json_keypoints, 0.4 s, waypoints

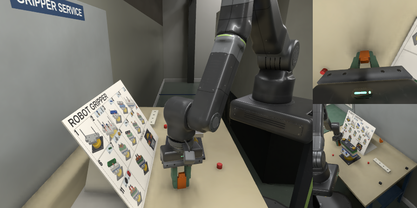R 54 519 793, 0 0 -100, 44 90 0, 25. Base. Camera -294 848 1201, 77 -55 -32, -59 -81 -3
{"arm": {"points": [54.1, 519.4, 913.3, 44.5, 498.9, 793.3, 64.3, 539.7, 793.3]}, "base": [0.0, 0.0, 0.000]}

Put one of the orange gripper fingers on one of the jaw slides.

{"arm": {"points": [74.7, 498.4, 1047.6, 69.2, 490.2, 927.6, 79.4, 507.4, 927.7]}}
